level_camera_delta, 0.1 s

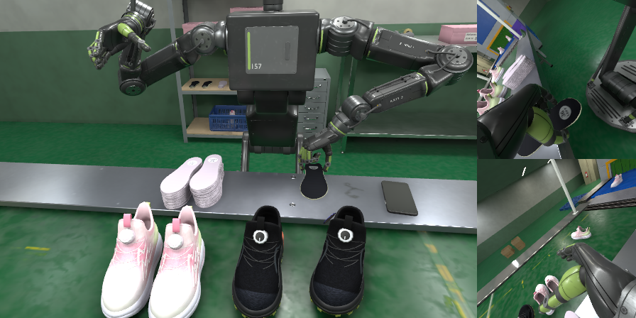R -283 118 797, 46 41 -79, -87 5 -49, 96, tips 15 -12 123, 21 106 124, 4 106 125, -13 107 122, -28 104 102. L 226 505 894, -2 99 -10, 99 0 -16, 38, tips 15 -10 124, 15 -82 125, 6 -44 74, -10 -41 66, -21 -39 60. Camera 513, -1 46 89, 100 3 0

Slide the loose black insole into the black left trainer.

R500500500 L501500506500500500496t500498500i500504500m500500498r500500498l500500498
